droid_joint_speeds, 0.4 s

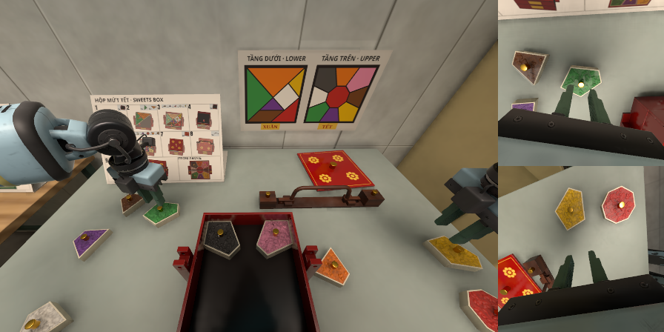R joints 144 83 -102 124 -84 99 -45, 389 -415 127, -1 -5 -100, -100 8 1, 29. L joints 136 51 -106 108 -83 83 41, 500 260 80, 0 0 -100, -25 -97 0, 29. Torso joints 342. Base. Head 0 41. Camera 220 0 450, 75 0 -66, 0 -100 0

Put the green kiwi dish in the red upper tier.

[-0.21, 0.33, -0.02, -0.35, -0.19, -0.19, -0.53, 0.74, 0.00, 0.00, 0.00, 0.00, 0.00, 0.00, 0.00, 0.74, 0.000, 0.000, 0.000, 0.000, 0.00, 0.00]
